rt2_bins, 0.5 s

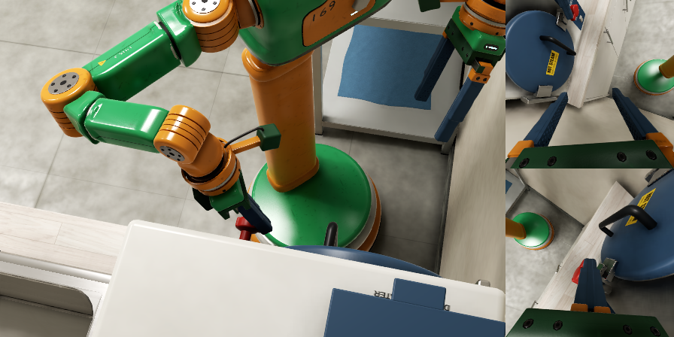R 322 -270 1115, 30 19 -93, 92 -30 24, 0. L 342 0 1191, 16 -52 -84, -86 35 -38, 80. Camera 633 -372 1992, -41 14 -90, 52 85 -10

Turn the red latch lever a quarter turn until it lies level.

0 104 182 170 128 128 130 66 130 129 127 128 129 128 0
